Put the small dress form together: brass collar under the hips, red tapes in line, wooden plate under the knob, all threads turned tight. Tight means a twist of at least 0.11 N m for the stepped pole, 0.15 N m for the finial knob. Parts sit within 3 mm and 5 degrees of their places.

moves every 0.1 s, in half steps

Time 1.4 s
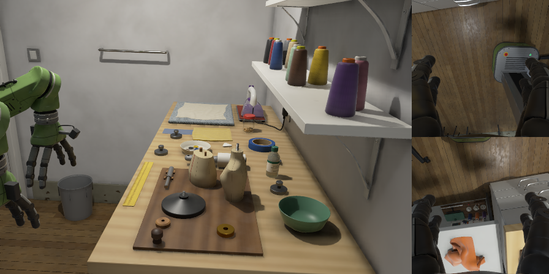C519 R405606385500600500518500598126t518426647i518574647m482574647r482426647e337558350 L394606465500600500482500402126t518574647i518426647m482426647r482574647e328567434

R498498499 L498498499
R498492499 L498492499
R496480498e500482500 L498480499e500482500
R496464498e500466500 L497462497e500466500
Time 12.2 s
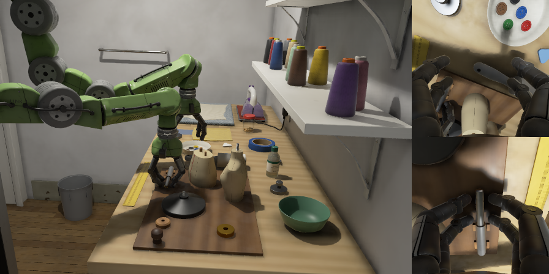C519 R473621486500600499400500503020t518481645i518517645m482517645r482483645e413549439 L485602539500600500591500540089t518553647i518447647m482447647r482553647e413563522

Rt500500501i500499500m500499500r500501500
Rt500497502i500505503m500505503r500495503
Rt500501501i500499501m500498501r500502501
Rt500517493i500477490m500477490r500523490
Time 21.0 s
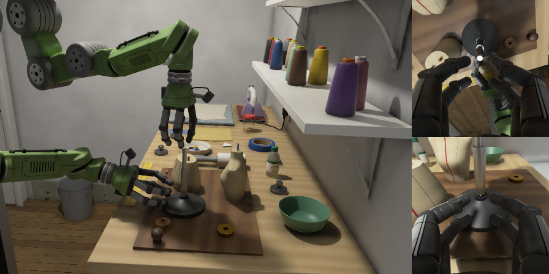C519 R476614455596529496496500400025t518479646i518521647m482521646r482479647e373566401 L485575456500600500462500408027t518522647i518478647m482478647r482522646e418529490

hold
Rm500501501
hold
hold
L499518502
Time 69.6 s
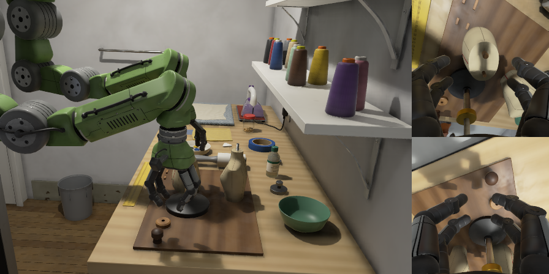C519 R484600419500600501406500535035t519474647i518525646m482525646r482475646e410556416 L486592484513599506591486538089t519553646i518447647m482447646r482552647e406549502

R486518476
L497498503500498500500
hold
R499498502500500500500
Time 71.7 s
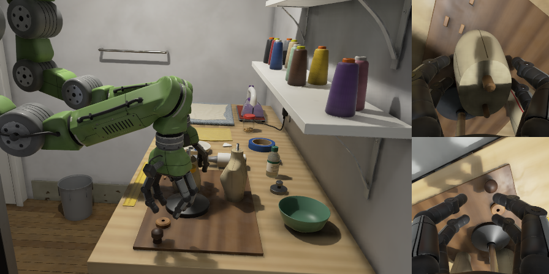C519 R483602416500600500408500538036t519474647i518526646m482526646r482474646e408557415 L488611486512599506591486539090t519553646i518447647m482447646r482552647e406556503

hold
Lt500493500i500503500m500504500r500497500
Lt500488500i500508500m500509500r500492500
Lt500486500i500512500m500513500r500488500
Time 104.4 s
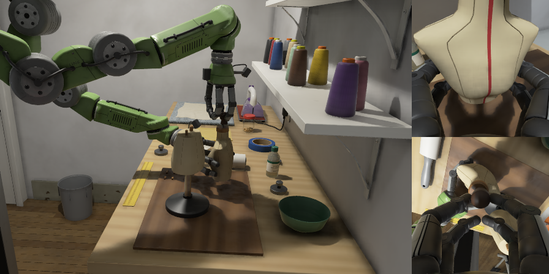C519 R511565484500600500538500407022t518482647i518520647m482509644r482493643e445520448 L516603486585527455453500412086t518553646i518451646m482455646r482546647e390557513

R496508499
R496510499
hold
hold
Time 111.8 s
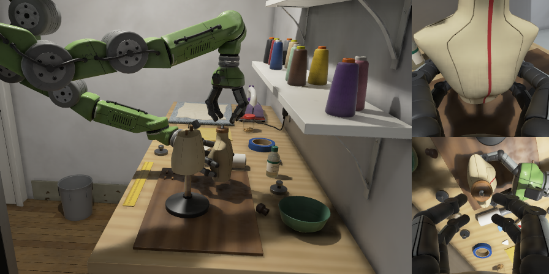C519 R517568490501600498410502544036t518474646i518526647m482525646r482474647e450519453 L515604486585528454453499412086t518553646i518451646m482455646r482546647e390557513

R477498499499384502500
R478498495499384502500e488500495
R479498491499384502500e491510495
R482498488497384503500e492512494
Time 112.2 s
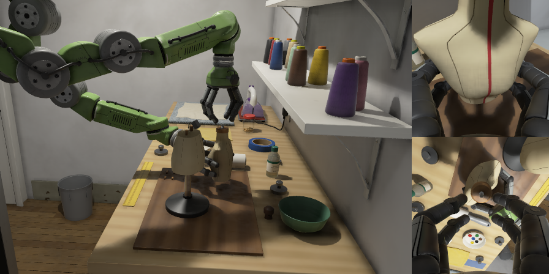C519 R514568490501600498408501461036t518474646i518526647m482525646r482474647e446519452 L515604486585528454453499412086t518553646i518451646m482455646r482546647e390557513

R484498484497384503500e495508493
R487500484499382504500e495506491
R490498481499382502500e496506489
R494498479499384502500e498502490
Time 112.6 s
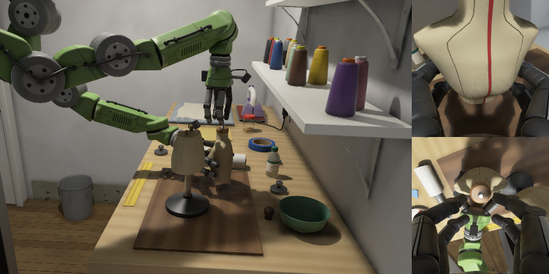C519 R511567487501600498478499402036t518474646i518526647m482525646r482474647e444521450 L515604486585528454453499412086t518553646i518451646m482455646r482546647e390557513

R497498479499384502500t500501500i500498500m500499500r500502500e502500491
R500498484499408502500t500507500i500495500m500493500r500506500
R499500489499438502500t500510500m500491500 Li499553485m499553482r499448482
R498498493499468502500t500504500i500495500m500496500r500506500
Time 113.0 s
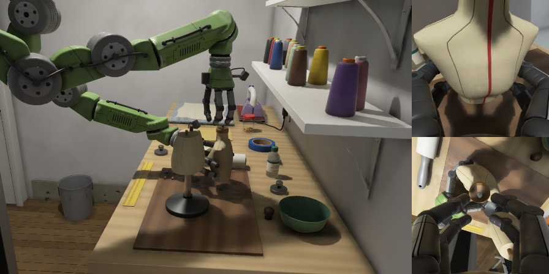C519 R511568484501600498543498410026t518480646i518522647m482520646r482478647e444520448 L515604486585528454453499412086t518553646i518451646m482455646r482546647e391557513

R498498496t500504500i500495500m500496500r500506500
Ri500495500
Rt500505499i500493498m500492498r500507498
R498496499501504498500t500501500i500498500m500499500r500501500
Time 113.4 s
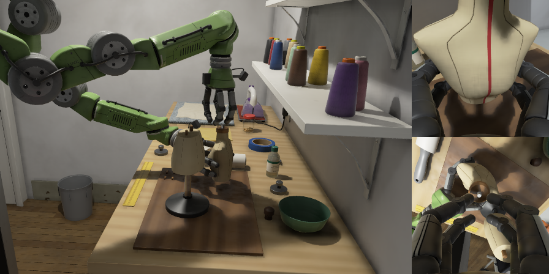C519 R511568484501600498548498412016t518484646i518516646m482516646r482485646e444520448 L515604486585528454453499412086t518553646i518451646m482455646r482546647e391557513

R496498505501538498500
R494500511501584498500m500502501
R494500516501612498500
R497498516501618498500
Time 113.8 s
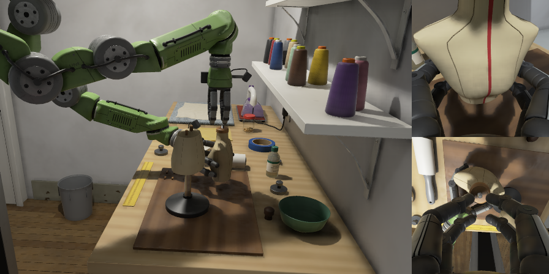C519 R511568486501600498499498400015t518484646i518516647m482516646r482485647e445523450 L515604485585528454453499412086t518553646i518451646m482455646r482546647e391557513

R500498516501616498500
R506498515503618497500
R508500512503618497500
R511498509500618497500
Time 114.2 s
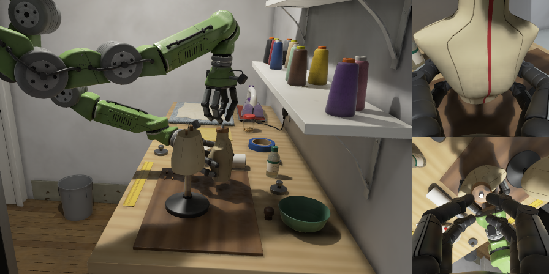C519 R513568489501600499424500435015t518484646i518516647m482516646r482485647e448526452 L515604486585528455453499412086t518553646i518451646m482455646r482546647e391557513

R512498505501618498500
R514498501503618497500
R515498497503618497500
R515498494500618497500
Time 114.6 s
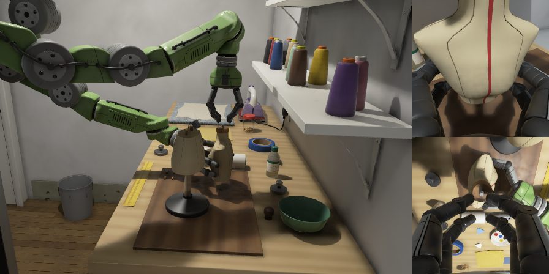C519 R516568490501600498401501516015t518484646i518516647m482516646r482485647e451527454 L515604486585528455453499412086t518553646i518451646m482455646r482546647e391557513

R513498490501618498500
R511498486503618497500
R507498482503618497500
R504496480500620497500
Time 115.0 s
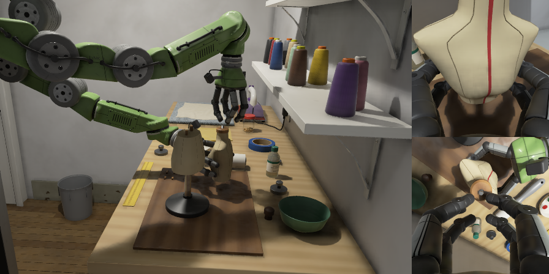C519 R519568488501600499447502585015t518484646i518516647m482516646r482485647e454528453 L515604486585528454453499412086t518553646i518451646m482455646r482546647e390557513

R501496480501620498500
R498498480501618498500
R494500479501616498500
R489498478501616498500
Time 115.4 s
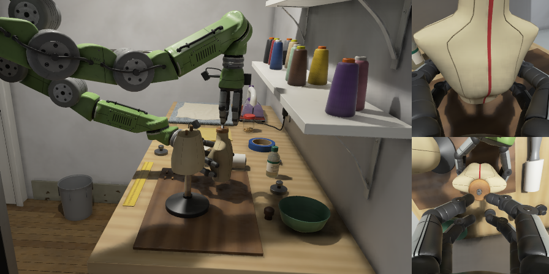C519 R520568485501600498531501595015t518484646i518516647m482516646r482485647e454530452 L515604486585528454453499412086t518553646i518451646m482455646r482546647e390557513

R485498480501618498500
R481496485500618497500
R479498488500618497500
R478498492501616498500t500498500i500502500m500502500r500498500
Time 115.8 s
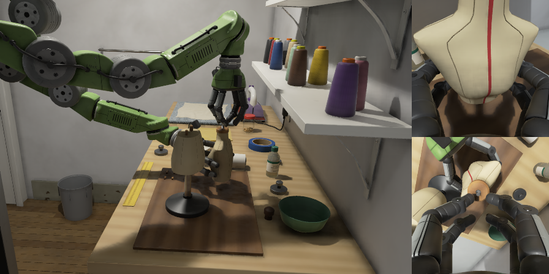C519 R517568482501600498592500538015t518484646i518516647m482516646r482485647e452533450 L515604486585528454453499412086t518553646i518451646m482455646r482546647e391557513

R481498495501588498500t500492500i500507500m500507500r500492500
R488498495501552498500t500490500i500510500m500510500r500490500
R494498498500518500500i500508500m500508500 Li499554485m499553481r499448482
R498498499500494500500
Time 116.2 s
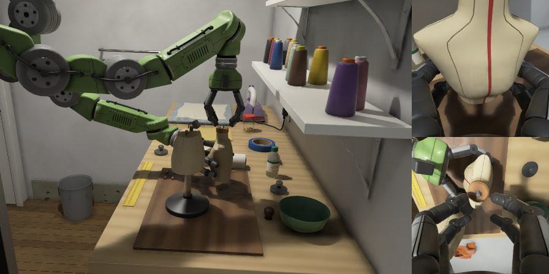C519 R515568481501600498600499495033t518475646i518524647m482524646r482476647e450533449 L515604486585528454453499412086t518553646i518451646m482455646r482546647e391557513

R503498500499454502500
R507498501499412502500 Li499554485m499553482r499448482
R512498505499388502500 Li499553485m499552482r499448482
R511498509499382502500 Li499554485m499553482r499448482
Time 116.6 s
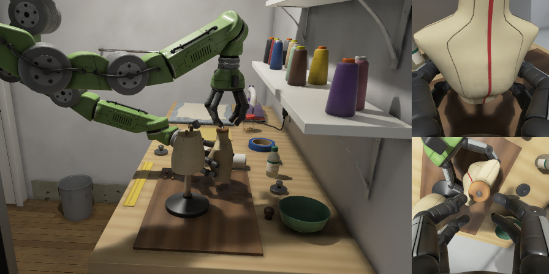C519 R517568482501600498588500547036t518474646i518526647m482526647r482474647e451530450 L515604486585528454453499412086t518553646i518451646m482455646r482546647e391557513

R508498512500382503500 Li499554485m499553482r499448482
R505498512500384503500 Li499554485m499553482r499448482
R501498514500384500500 Li499554485m499553482r499448482
R500496516500382500500 Li499554485m499553482r499448482
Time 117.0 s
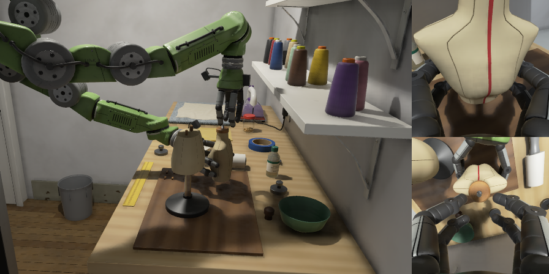C519 R519568485500600498533502594036t518474646i518526647m482526647r482474647e453525451 L515604486585528454453499412086t518553646i518451646m482455646r482546647e391557513

R494498516499382502500 Li499554485m499553482r499448482
R492496516499382502500 Li499554485m499553482r499448482
R486500514499382502500 Li499554485m499553482r499448482
R485498511499384502500 Li499554485m499553482r499448482
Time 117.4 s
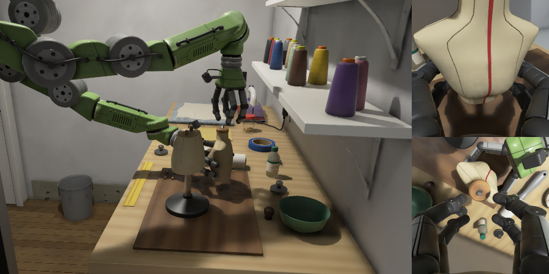C519 R519568489501600498441502580036t518474646i518526647m482526647r482474647e452521453 L515604486585528454453499412086t518553646i518451646m482455646r482546647e390557513

R482498509499384502500 Li499554485m499553482r499448482
R481498505499384502500 Li499554485m499553482r499448482
R477500502500382503500 Li499554485m499553482r499448482
R478498498500382503500 Li499554485m499553482r499448482
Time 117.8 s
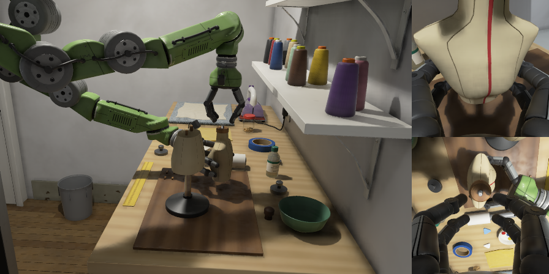C519 R515568491501600498400501508036t518474646i518526647m482526647r482474647e449519453 L515604486585528454453499412086t518553646i518451646m482455646r482546647e391557513

R479498493499384502500e488502495 Li499554485m499553482r499448482
R479498491499384502500e489510494 Li499554485m499553482r499448482
R482498488499382502500e492512494 Li499554485m499553482r499448482
R486498483499382502500e492506491 Li499554485m499553482r499448482e504502501
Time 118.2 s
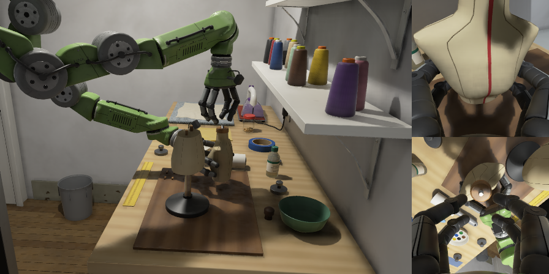C519 R512568490501600498429500430036t518474646i518526647m482526647r482474647e445520452 L515604486585528454453499412086t518553646i518451646m482455646r482546647e391557513

R488500480497382503500e493502489 Lt501461495i499554485m499553482r499448482e503504500
R491498480497382503500e498504490 Li499554485m499553482r499448482
R495498481499382502500e500504490 Li499554485m499553482r499448482
R498498480499386502500t500501500i500498500m500499500r500502500e500498490 Li499554485m499553482r499448482e503502500
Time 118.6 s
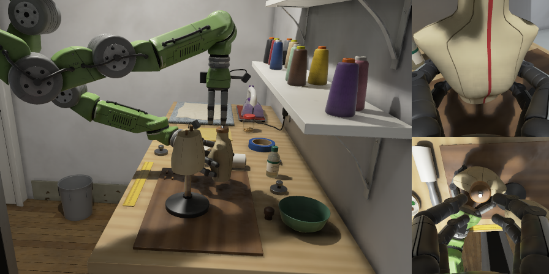C519 R510568486501600498507498400036t518474646i518526647m482526647r482474647e444521449 L515604486585528454453499412086t519553646i518451646m482455646r482546647e390557513

R500498484499408502500t500507500i500495500m500493500r500506500e505500494 Li499554485m499553482r499448482
R500498487499438502500t500510500i500495500m500490500e507502498 Li499554485m499553482r499448482
R501498493499468502500t500504500i500495500m500495500r500506500 Li499554485m499553482r499449482
R498498496500488500500t500504500i500495500m500495500r500506500 Li499554485m499553482r499449482
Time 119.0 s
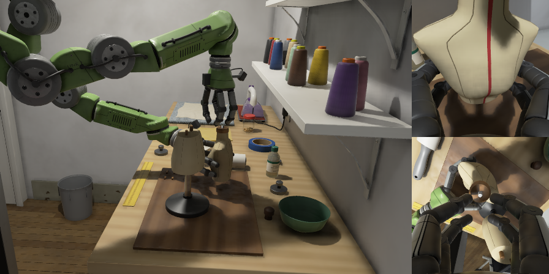C519 R511568484501600498552498415024t518482646i518522647m482519647r482479647e444521448 L515604486585528454453499412086t519553646i518451646m482455646r482546647e390558513

Ri500495500
Rt500505499i500493498m500492498r500507498
R496498499500504500500t500501500i500498500m500499500r500501500
R493498505500540500500
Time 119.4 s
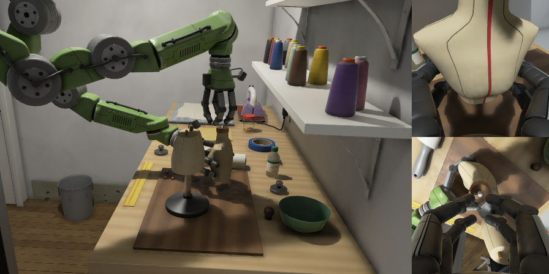C519 R511568484501600498554498416013t518485646i518515646m482513646r482486646e444522448 L515604486585528454453499412086t519553646i518451646m482455646r482546647e390558513

R493498512501586498500
R494498516503612497500r500499500
R499498517503620497500
R502498517501620498500
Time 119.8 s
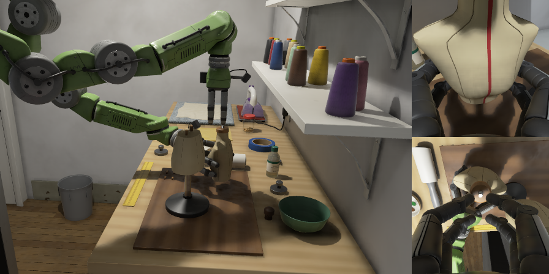C519 R511568487501600498484499401016t518484646i518516647m482515647r482484647e445525450 L515604486585528454453499412086t519553646i518451646m482455646r482546647e390558513

R503500515501620498500
R507500514501620498500
R511498509501622496500
R513498506501620496500
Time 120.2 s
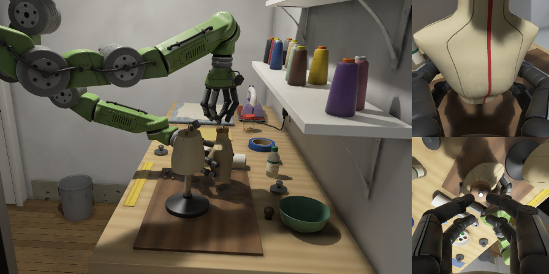C519 R513568490501600498414500450016t518484646i518516647m482516647r482484647e448528453 L515604486585528455453499412086t519553646i518451646m482455646r482546647e390558513

R514498501503620497500
R515498497501620498500
R515498494501622498500
R513498490503620497500
